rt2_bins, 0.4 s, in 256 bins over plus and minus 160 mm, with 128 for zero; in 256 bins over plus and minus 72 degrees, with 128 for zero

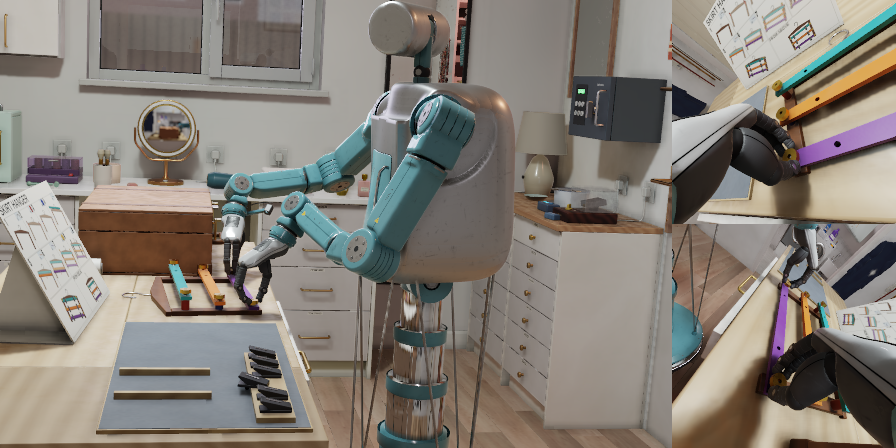R 425 -298 35, 0 -1 -100, 26 97 -1, 16, tips 14 30 124, 24 60 125, 7 63 125. L 396 19 38, 0 0 -100, -90 -43 0, 16, tips 16 -32 124, 24 -63 125, 6 -63 125. Base. Camera 559 2048 530, -16 -97 -15, -99 16 5

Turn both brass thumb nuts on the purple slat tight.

0 127 128 128 129 128 56 253 128 132 126 128 125 127 128 126 126 128 129 127 128 128 56 253 128 128 128 128 128 128 128 128 128 128 128 128
